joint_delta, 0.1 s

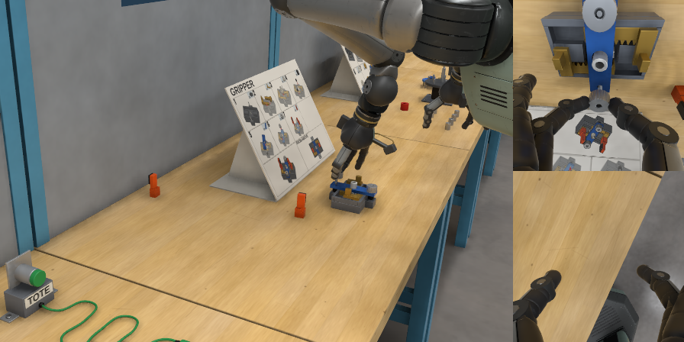R joints 108 41 -123 124 -72 -22 -73, 502 -248 144, 35 -18 -92, -44 -90 0, 89, tips 0 -54 146, 23 103 129, 0 53 147, -23 102 129. L joints 96 19 -120 118 -74 -25 131, 470 126 78, 32 15 -93, -52 85 -4, 19, tips 0 20 145, 23 -77 146, 0 -17 146, -23 -87 141. Torso joints 830. Base. Camera -632 969 619, 81 -45 -37, -47 -88 4

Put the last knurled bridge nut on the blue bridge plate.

R500500500500500500500501t500500500i500499500m500500500r500500500 L497500498497502494503484t500491497i500500500m500515494r500499500 B500500500
